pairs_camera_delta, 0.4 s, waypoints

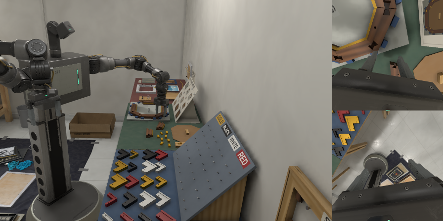R -511 31 1136, -5 93 37, -52 29 -80, 110. L -40 22 2042, -4 93 37, 87 22 -45, 56. Base. Camera 1643, 5 -93 -37

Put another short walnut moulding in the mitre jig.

R: position x=+0 y=+0 z=+0 | L: position x=+5 y=+55 z=-96 rotation rx=+0.8 ry=-17.5 rz=-7.0 | base forward=+0 left=+0 turn_left=+0.0
